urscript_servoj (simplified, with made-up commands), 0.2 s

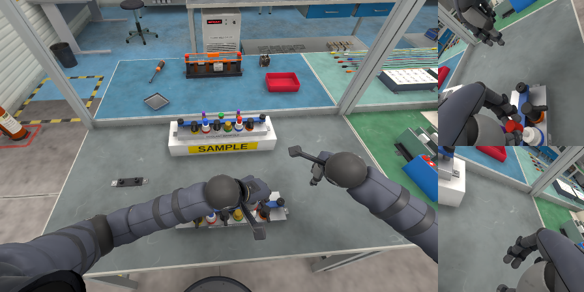R joints 30 48 -48 123 19 -93 75, 480 -240 151, 0 0 -100, 93 -38 0, 30, tips 15 24 124, 23 69 125, 6 70 125, -10 40 66, -21 39 60. L joints 25 17 -62 118 17 -77 24, 377 -63 114, 2 -2 -100, -67 74 -3, 8, tips 15 -36 124, 24 -59 125, 6 -61 125, -10 -43 56, -22 -42 51. Torso joints 849. Base. Camera 126 9 694, 62 9 -78, 14 -99 0
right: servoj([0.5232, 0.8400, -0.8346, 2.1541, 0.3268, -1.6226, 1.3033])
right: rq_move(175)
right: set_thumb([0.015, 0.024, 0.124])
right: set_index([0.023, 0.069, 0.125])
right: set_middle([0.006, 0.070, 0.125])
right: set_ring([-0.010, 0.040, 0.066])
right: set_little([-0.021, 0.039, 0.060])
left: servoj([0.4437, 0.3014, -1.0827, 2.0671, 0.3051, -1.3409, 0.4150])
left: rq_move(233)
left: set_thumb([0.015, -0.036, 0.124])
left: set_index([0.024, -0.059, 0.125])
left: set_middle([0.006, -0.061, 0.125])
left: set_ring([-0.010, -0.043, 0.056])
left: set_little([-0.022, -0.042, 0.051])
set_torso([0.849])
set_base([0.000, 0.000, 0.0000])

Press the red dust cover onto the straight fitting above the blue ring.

right: servoj([0.5236, 0.8392, -0.8343, 2.1527, 0.3271, -1.6222, 1.3032])
right: set_index([0.024, 0.070, 0.125])
right: set_ring([-0.010, 0.040, 0.065])
right: set_little([-0.022, 0.039, 0.059])
left: servoj([0.4428, 0.2989, -1.0845, 2.0570, 0.3002, -1.3284, 0.4120])
left: rq_move(255)
left: set_thumb([0.016, -0.056, 0.117])
left: set_index([0.022, -0.050, 0.122])
left: set_middle([0.005, -0.050, 0.121])
left: set_ring([-0.010, -0.042, 0.056])
left: set_little([-0.021, -0.041, 0.052])
set_base([0.000, 0.000, 0.0001])
